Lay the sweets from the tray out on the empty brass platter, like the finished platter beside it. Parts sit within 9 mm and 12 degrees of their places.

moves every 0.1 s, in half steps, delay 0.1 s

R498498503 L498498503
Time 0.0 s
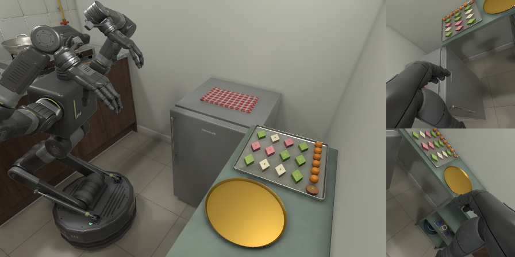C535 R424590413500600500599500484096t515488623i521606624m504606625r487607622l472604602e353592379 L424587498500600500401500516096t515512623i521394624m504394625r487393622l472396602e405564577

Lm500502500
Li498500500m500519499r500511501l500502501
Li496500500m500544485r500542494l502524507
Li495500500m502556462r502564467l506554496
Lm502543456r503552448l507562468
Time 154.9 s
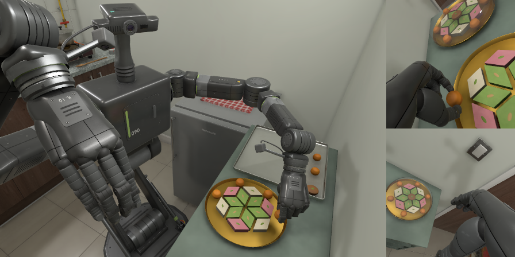C535 R465563309500600500576500435096t515488623i521606624m504606625r487607622l472604602e396573315 L563649356500600500520500598015t515473624i515432625m507456566r490458559l478460553e558597456

L500540504
L501526503500500500500t501496499i500504499
L499514502t500499500i500501500
L499506502t500501500i500499500
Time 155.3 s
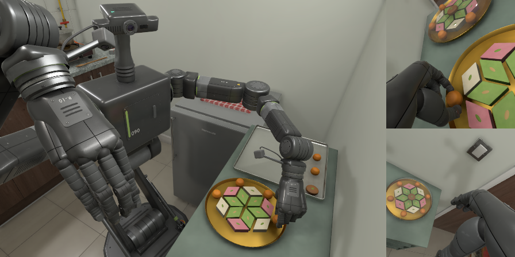C535 R465563309500600500576500435096t515488623i521606624m504606625r487607622l472604602e396573315 L563656357500600500520500598015t515473624i515432625m507456566r490458559l478460553e558601456

Lt500501500i500499500
Lt500502500i500498500
Lt500503500i500497500
Lt500504500i500496500
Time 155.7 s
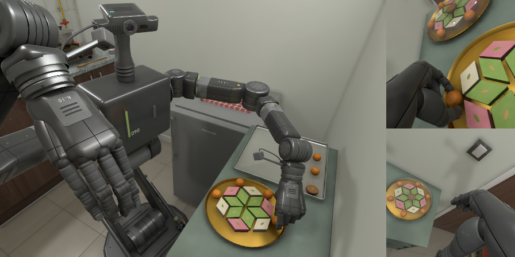C535 R465563309500600500576500435096t515488623i521606624m504606625r487607622l472604602e396573315 L563657357500600500520500598018t515476625i515430625m507456566r490458559l478460553e558602456

Lt500504500m500500502r500500502l500500501
Lt500503500m500501505r500502503l500500502
L498488503m500500506r500501505
L499472502m499501505r500501504l500500502
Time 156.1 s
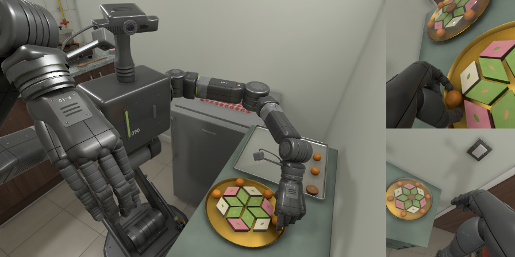C535 R465563309500600500576500435096t515488623i521606624m504606625r487607622l472604602e396573315 L563657357500600500520500598023t515480625i515426625m507456569r490459562l478460555e558602456

L503456506500496500500m499500503
L509450512500488500500m500500502r500500502l500500502e504470514
L523458527500478500500e506468529
L541478545500470500500m500500501l501500502e508472546
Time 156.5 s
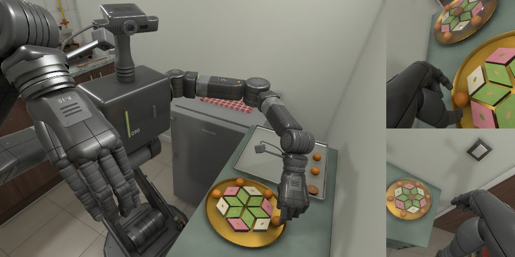C535 R465564309500600500576500435096t515488623i521606624m504606625r487607622l472604602e396573315 L564649358500600500515500599024t515480625i515426625m506456573r490460565l478460557e558598457

L560492565499464502500
L572500576499460502500
L577498582500460500500l500501501
L576500583500460500500
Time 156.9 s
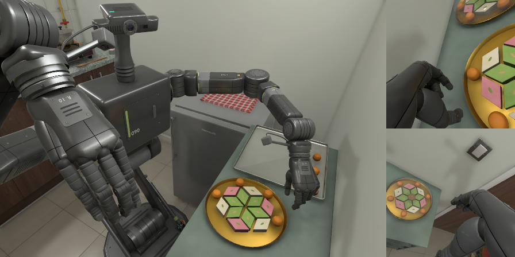C535 R465563309500600500576500435096t515488623i521606624m504606625r487607622l472604602e396573315 L577647371499600500489500599024t515480625i515426625m506457574r490460566l478460558e560594469

L578498584500462500500e500490564
L579498583500462500500e497490556
L577498582501460498500l501500500e495490553
L577498582501460498500
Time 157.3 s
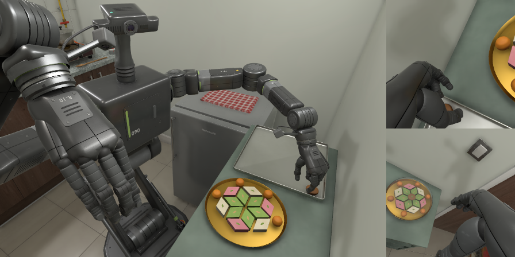C535 R465563309500600500576500435096t515488623i521606624m504606625r487607622l472604602e396574315 L593647387499600500462500593024t515480625i515426625m506457574r490460566l478461559e560593483

L577498582500460500500
L579498583500460500500
L572500576500464500500
L558498564501472498500
